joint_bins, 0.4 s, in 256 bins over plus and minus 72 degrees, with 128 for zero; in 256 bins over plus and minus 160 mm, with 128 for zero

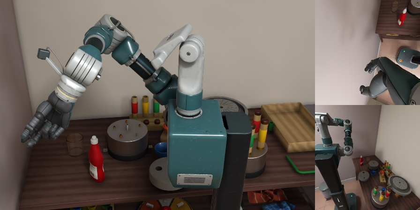R joints 134 6 -87 93 -80 82 17, 461 206 1440, 55 71 -45, 19 -63 -75, 46, tips 15 16 124, 24 76 126, 6 78 125, -10 40 66, -21 39 60. Torso joints 827. Base. Camera 127 1001 2010, 1 -86 -51, -100 -2 1

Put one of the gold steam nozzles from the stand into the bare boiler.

108 152 137 138 127 93 140 101 128 134 128 128 124 128 128 125 128 128 128 127 128 128 127 128 128 128 128
